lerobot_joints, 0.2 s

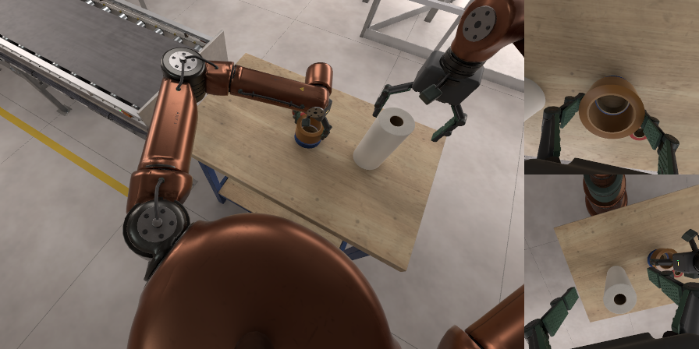R joints 110 50 -81 75 -69 98 -131, 582 -95 331, 0 0 -100, 0 100 0, 138. L joints 85 52 -82 102 82 -73 60, 652 149 74, 16 -3 -99, 16 99 -1, 109. Torso joints 404. Camera 79 30 823, 37 22 -90, 50 -86 0
{"right_j1.pos": 109.6, "right_j2.pos": 49.9, "right_j3.pos": -81.3, "right_j4.pos": 74.7, "right_j5.pos": -68.6, "right_j6.pos": 97.8, "right_j7.pos": -131.3, "right_grip.pos": 100, "left_j1.pos": 84.5, "left_j2.pos": 52.5, "left_j3.pos": -82.3, "left_j4.pos": 102.4, "left_j5.pos": 82.4, "left_j6.pos": -73.2, "left_j7.pos": 60.0, "left_grip.pos": 79, "t1.pos": 403.8}

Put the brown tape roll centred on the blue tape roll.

{"right_j1.pos": 109.7, "right_j2.pos": 50.0, "right_j3.pos": -81.2, "right_j4.pos": 74.7, "right_j5.pos": -68.6, "right_j6.pos": 97.9, "right_j7.pos": -131.3, "right_grip.pos": 100, "left_j1.pos": 83.3, "left_j2.pos": 51.3, "left_j3.pos": -83.3, "left_j4.pos": 100.5, "left_j5.pos": 80.4, "left_j6.pos": -71.4, "left_j7.pos": 59.6, "left_grip.pos": 72, "t1.pos": 402.7}
